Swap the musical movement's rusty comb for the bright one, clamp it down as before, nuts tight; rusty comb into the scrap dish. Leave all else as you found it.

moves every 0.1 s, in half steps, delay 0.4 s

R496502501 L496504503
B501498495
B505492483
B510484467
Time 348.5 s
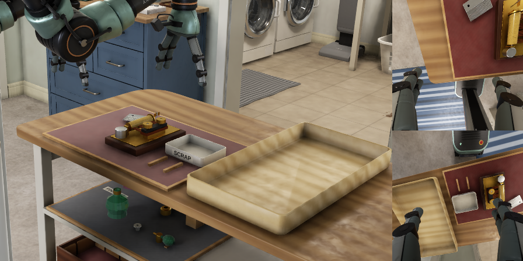C521 R493609613500600500437500578126t500425646i512574647m488574647e432576568 L418631673500600500562500422126t500575645i512426647m488426647e353590628

L504502497 B514476453
B516470442
B518466434
B519465431
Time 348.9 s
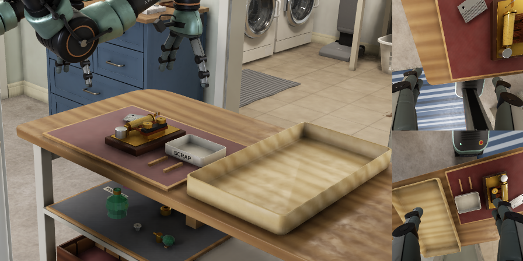C521 R498608605500600500442500581126t500425646i512574647m488574647e437576562 L426631669500600500558500419126t500575645i512426647m488426647e361590627

B518467434
R483492485 B516471440
B512476450
B508483462
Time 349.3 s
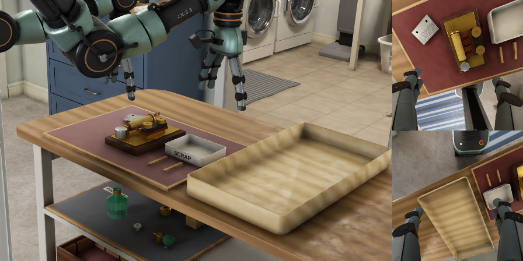C521 R518610576499600499456500590126t500425646i512574647m488574647e447576545 L458632651499600500544500410126t500575645i512426647m488426647e381590620

B505490479
hold
hold
hold
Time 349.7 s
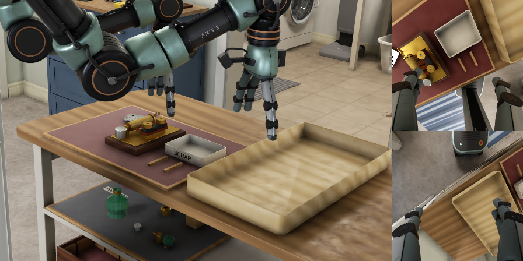C521 R530609539500600501472499596126t500425646i512574647m488574647e454578521 L483631623499600501528501404126t500575645i512426647m488426647e403590604

hold
hold
hold
hold
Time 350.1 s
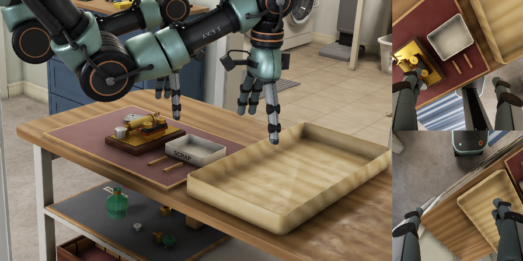C521 R531609537500600500474500597126t500425646i512574647m488574647e455578517 L486631622500600500526500403126t500575645i512426647m488426647e407590603

hold
hold
hold
R496500499500500500500 L494502503500522500500t500492500i500508500m500508500
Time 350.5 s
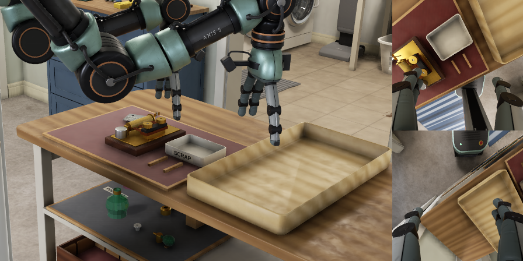C521 R531609536500600501474499597126t500425646i512574647m488574647e456578517 L486631621500600500526501403126t500575645i512426647m488426647e408590602

R495500497 L491504508500548500500t500488500i500512500m500512500
L489506514500572500500t500489500i500511500m500511500
L486508521500588500500t500491500i500511500m500511500
L484510523500598500500t500493500i500511500m500511500
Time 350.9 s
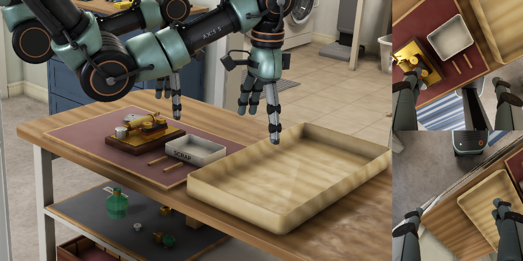C521 R531609537500600500474500597126t500425646i512574647m488574647e456578517 L486631622500600500524500403126t500575645i512426647m488426647e408590602

L484510523498602500500t500494500i500511500m500511500
L486510521498602500500t500494500i500511500m500511500
L485510519500602500500t500494500i500511500m500511500
L486510521500602500500t500493500i500511500m500511500
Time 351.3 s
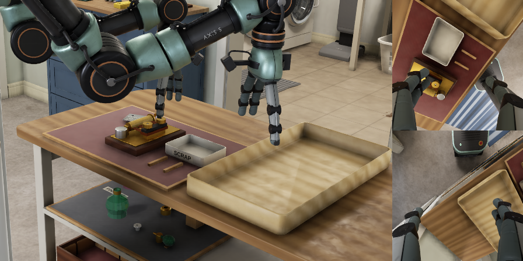C521 R531609536500600500474499597126t500425646i512574647m488574647e456578516 L484632624500600501467500405103t500561646i512441647m488441647e406591605

L486510521500602500500t500492500i500511500m500511500
L486510523500602500500t500491500i500512500m500512500
L486508523498600500500t500491500i500512500m500512500
L484510523498602500500t500491500i500512500m500512500
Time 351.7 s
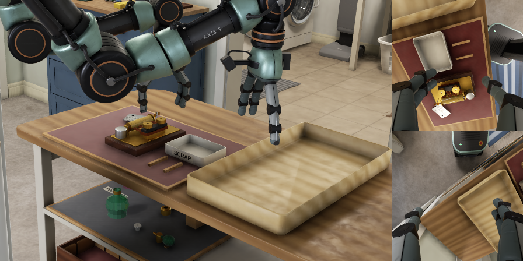C521 R531609536500600500474499597126t500425646i512574647m488574647e456578516 L482634628500600500410500456083t500554646i512454647m488454647e403591609

L484510522500602500500t500491500i500506500m500506500
L486510521500600500500t500489500i500506500m500506500
L486508521500600500500t500488500
L486510521500602500500t500495499i500502499m500502499
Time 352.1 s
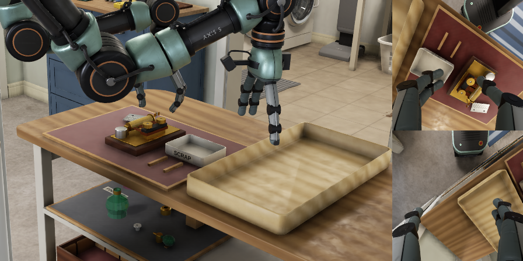C521 R531609536500600500474499597126t500425646i512574647m488574647e456578516 L479636633500600500408500540056t500542646i512469647m488469647e400592615

L486510521500604500500t500491498i500509498m500509498
L484510523500602500500t500496500i500501500m500501500
L484510522498600500500t500492498i500505499m500505499
L484510522498604500500t500485495i500509497m500509497
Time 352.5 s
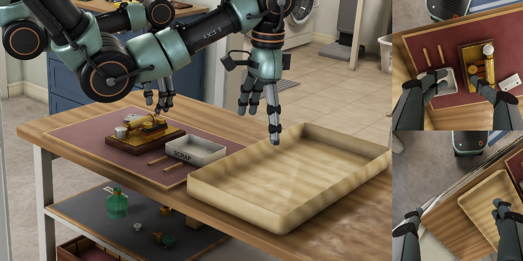C521 R531609536500600500474499597126t500425646i512574647m488574647e456578516 L477638637500600500461499592039t500531646i512474647m488474647e397592619

L486510521500602500500t500500501i500498500m500498500
L486510523500598498500t500504502i500495501m500495501
L488512521500590498500
L491524514500564500500
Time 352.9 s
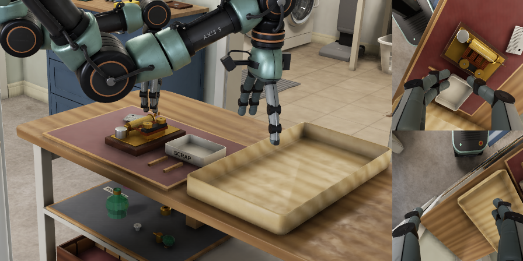C521 R531609536500600500474499597126t500425646i512574647m488574647e456578516 L474639641499600500527500596029t500524645i512479646m488479646e395591622

L493534507500532500500
L494526503500512500500
L496512503
hold
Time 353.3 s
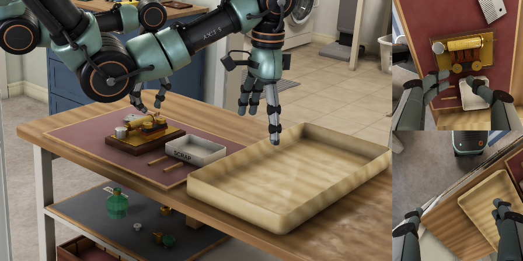C521 R531609536500600500474499597126t500425646i512574647m488574647e456578516 L472642645500600500583500556031t500525645i512476646m488476646e392591626

L496502503
hold
hold
hold
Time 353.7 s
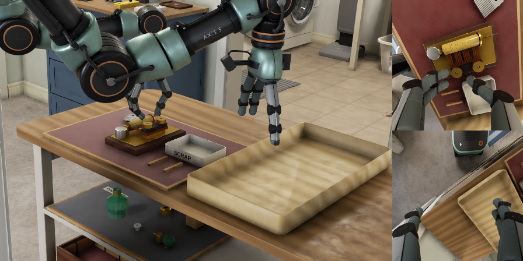C521 R531609536500600500474499597126t500425646i512574647m488574647e456578516 L472646645500600500587500549033t500525646i512476646m488476646e392591626

hold
L493504503
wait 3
L494514503
L495526505
L494530503
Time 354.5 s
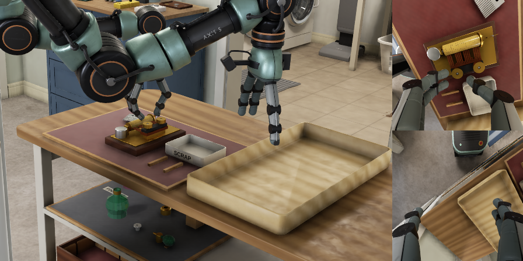C521 R531609536500600500474499597126t500425646i512574647m488574647e456578516 L472646645500600500587500549033t500525646i512476646m488476646e392591626

L496526503
L494520503
L496516503
hold
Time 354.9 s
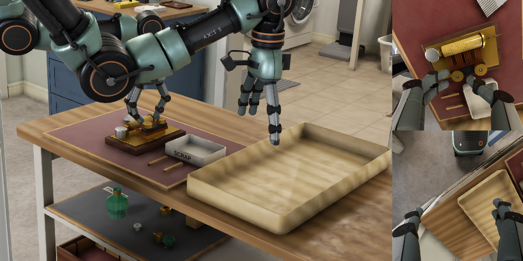C521 R531609536500600500474499597126t500425646i512574647m488574647e456578516 L472650646500600500587500549033t500525646i512476646m488476646e392591625

hold
hold
Lt500495500i500504500m500504500
L496502503500498500500
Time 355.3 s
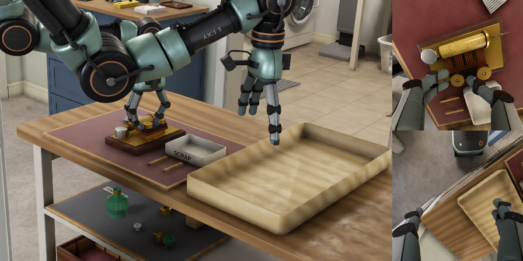C521 R531609536500600500474499597126t500425646i512574647m488574647e456578516 L471654646499600500587500549033t500525646i512476646m488476646e392591625

Lt500495500i500504500m500504500
Lt500495500i500504500m500504500
Lt500495500i500504500m500504500
L494502503500490500500t500500499i500504501m500504501
L494502503500452500500t500501499i500504500m500504500
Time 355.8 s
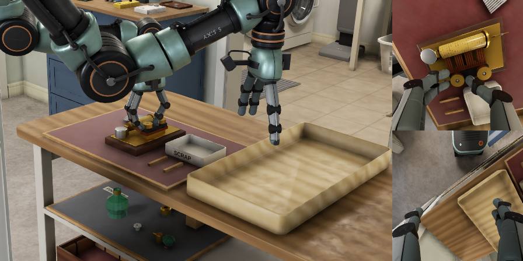C521 R531609536500600500474499597126t500425646i512574647m488574647e456578516 L471653646499600500587500549026t500521646i512479646m488479646e392591625

L493502503500412500500i500505500m500499500
L494502503500396498500i500505500
L494502503502392498500t500495499i500503499m500504499
L494502503500390500500t500491497i500505497m500509497
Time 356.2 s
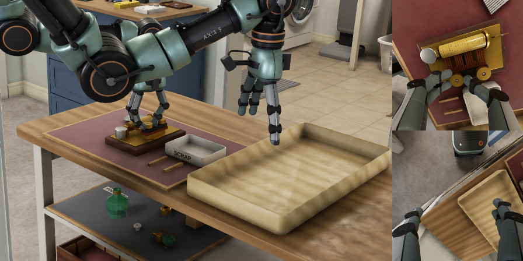C521 R531609536500600500474499597126t500425646i512574647m488574647e456578516 L472653646499600500583500556021t500520646i512483647m488482647e392591625

L496500503500388500500t500487495i500507496m500513496
L499500504500390500500t500491497i500505498m500511497
L496500503502388500500t500491497i500506498m500512496
L497500505502388498500t500491497i500507498m500513496
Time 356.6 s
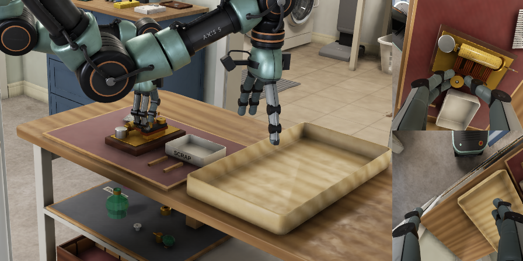C521 R531609536500600500474499597126t500425646i512574647m488574647e456578516 L471654646500600500530500595019t500520645i512487647m488481647e391591625

L497500505502390498500t500490496
L495500507500388500500m500514495
L495500507500388500500
L495500507502388500500
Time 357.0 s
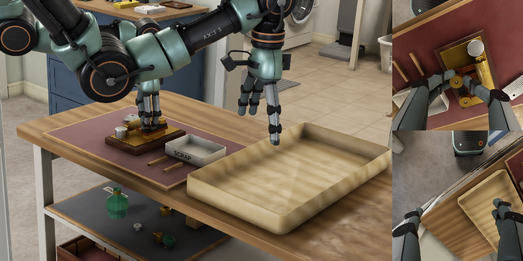C521 R531609536500600500474499597126t500425646i512574647m488574647e456578516 L470654645499600500450499586016t500517644i512487646m488481647e391591625

L495500505502392500500
L493500505500390500500
L493500505500390500500
L493500505500390500500
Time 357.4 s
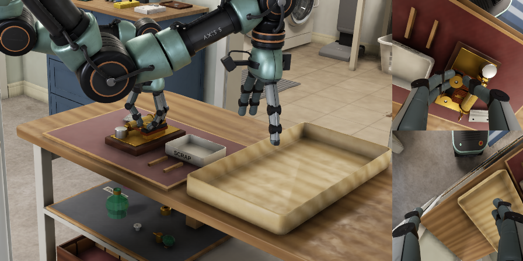C521 R531609536500600500474499597126t500425646i512574647m488574647e456578516 L471653645500600500401500511016t500517644i512487646m488481647e391591624

L493500503500390500500
L493500503500388502500
L493502503500388502500
L494502501500388500500
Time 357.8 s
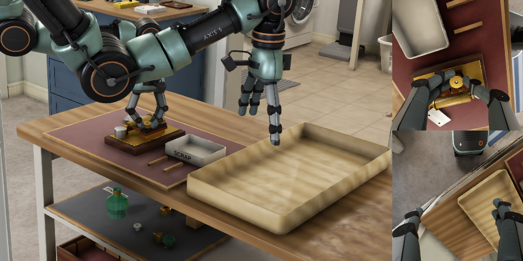C521 R531609536500600500474499597126t500425646i512574647m488574647e456578516 L471653645500600500418500442016t500517644i512487646m488481647e391591624

L494500501500390500500
L494500501500392500500
L494500499500390500500
L494500499500390500500
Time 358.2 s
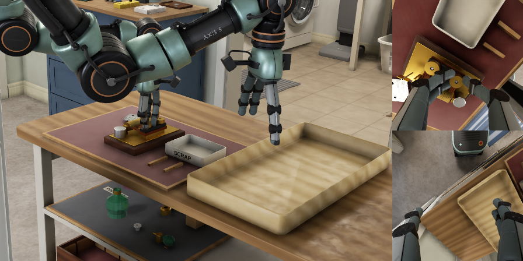C521 R531609536500600500474499597126t500425646i512574647m488574647e456578516 L472653645500600500498500400016t500517644i512487646m488481647e391591624

L493502497498390500500
L495500497498390500500
L495500497500398500500
L497500496500434498500
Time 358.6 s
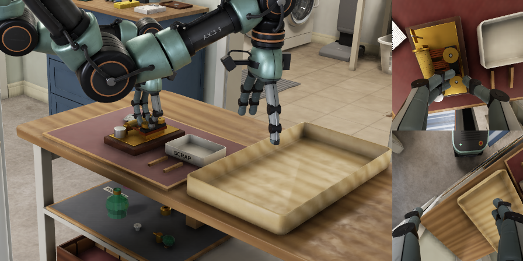C521 R531609536500600500474500597126t500425646i512574647m488574647e456578516 L472653646500600501564501424016t500517644i512487646m488481647e392591624

hold
hold
hold
Lt500495499i500504499m500507498
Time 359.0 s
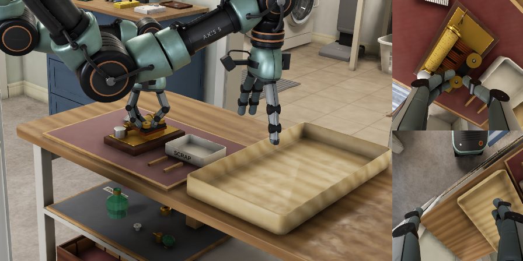C521 R531609536500600500474500597126t500425646i512574647m488574647e456578516 L471653646499600501600501499016t500517644i512487646m488482647e392591625

L499500496498508500500t500501500i500501500m500501500
L499500496498546500500t500502500i500498500m500499500
L499500494500588500500t500503500i500497500m500497500
L497500496500610500500t500503500i500497500m500496500
L496502499498614500500t500502500i500500499
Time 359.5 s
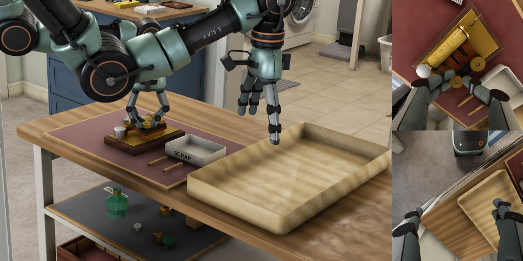C521 R531609536500600500474500597126t500425646i512574647m488574647e456578516 L471653646500600501600500504016t500517644i512487646m488481647e391591625

L494502501498610500500t500500499m500499500
L494502501500610500500t500499500
L494502501500610500500i500502499
L494502501498608500500i500501499
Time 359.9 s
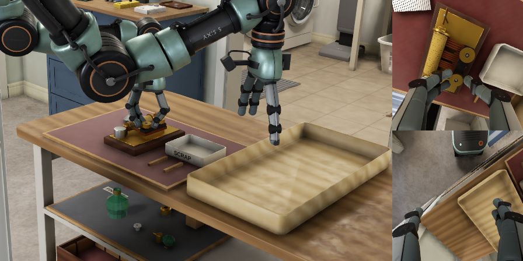C521 R531609536500600500474499597126t500425646i512574647m488574647e456578516 L471653645499600501582501442024t500521645i512481647m488478647e392591624

L494502501498610500500
L494502503500610500500
L494502503500608500500
L494502503498610500500
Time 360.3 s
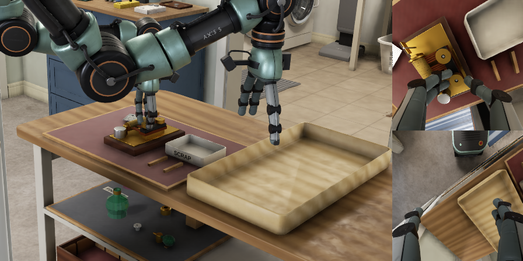C521 R531609536500600500474500597126t500425646i512574647m488574647e456578516 L471653645499600501522501403024t500520645i512482646m488477647e391591624

L495502505498612500500
L495500505500610500500
L495500505500608498500i500500501
L497502505500608500500
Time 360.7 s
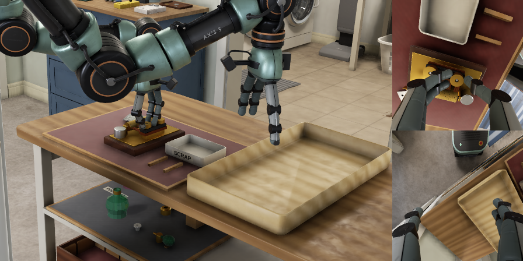C521 R531609536500600500474499597126t500425646i512574647m488574647e456578516 L471653645499600501443500418023t500520645i512483646m488477647e391591624

L497502505500612500500
L497502505498610500500i500501500
L497502505500612500500t500500499
L499502504500608500500i500501499
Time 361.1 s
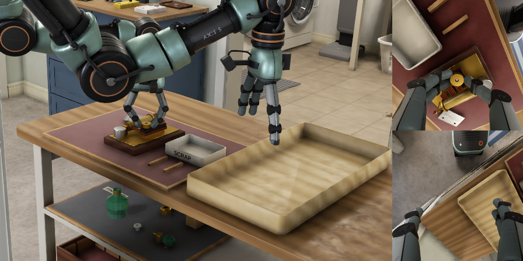C521 R531609536500600500474499597126t500425646i512574647m488574647e456578516 L470653645500600500400500497024t500520645i512482646m488478647e391591625

L496502503500612500500
L497502505500610500500i500502499
L499502504500610500500
L498502502500612500500
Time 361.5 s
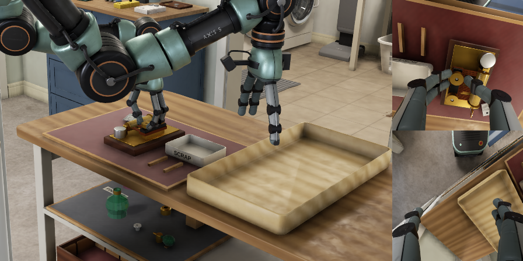C521 R531609536500600500474499597126t500425646i512574647m488574647e456578516 L471653646500600500423500564024t500520645i512481647m488478647e391591625

L498502502500610500500i500503499
L498502502500610500500
L498500502500612500500i500503499
L498500502500606500500
